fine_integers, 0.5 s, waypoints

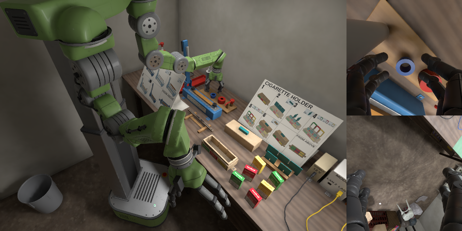R 439 -405 360, 37 -21 -90, 91 -12 40, 126, tips 18 -74 147, 18 74 147, -18 74 147, -18 -74 147. L 419 532 72, 0 0 -100, 100 3 0, 56, tips 18 36 147, 18 -36 147, -18 -36 147, -18 36 147. Base. Camera 434 -630 898, -19 70 -69, 97 25 -1
43885,-40498,35981,20800,17533,2042,12610,1843,-7384,14667,1842,7366,14673,-1842,7370,14671,-1842,-7370,14671,41930,53174,7235,21860,22515,-15,5564,1842,3600,14682,1842,-3563,14653,-1842,-3563,14654,-1842,3565,14653,0,0,0

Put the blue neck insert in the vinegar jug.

43887,-40512,35976,20966,17461,2064,12610,1843,-7381,14669,1842,7362,14675,-1842,7362,14675,-1842,-7362,14675,42215,53180,4492,21858,22514,-17,5598,1842,3684,14698,1842,-3602,14689,-1842,-3602,14689,-1842,3604,14688,12,15,-10
